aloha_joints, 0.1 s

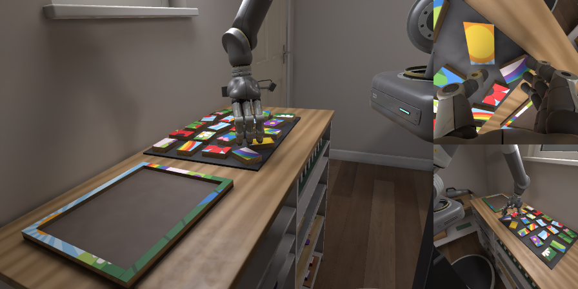R joints 45 36 9 113 -8 46 -152, 444 -249 74, -3 19 -98, -16 97 20, 74, tips 0 -49 176, 30 48 178, 0 48 178, -30 48 178. Torso joints 844. Base. Camera 448 625 385, 10 -93 -36, -99 -7 -8
[0.792, 0.629, 0.161, 1.973, -0.144, 0.803, -2.651, 0.48, 0.000, -0.049, 0.176, 0.030, 0.048, 0.178, 0.000, 0.048, 0.178, -0.030, 0.048, 0.178, 0.844, 0.000, 0.000, 0.000]

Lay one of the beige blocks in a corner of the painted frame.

[0.784, 0.626, 0.147, 1.978, -0.157, 0.793, -2.639, 0.49, 0.000, -0.050, 0.176, 0.030, 0.048, 0.178, 0.000, 0.048, 0.178, -0.030, 0.048, 0.178, 0.844, 0.000, 0.000, 0.000]
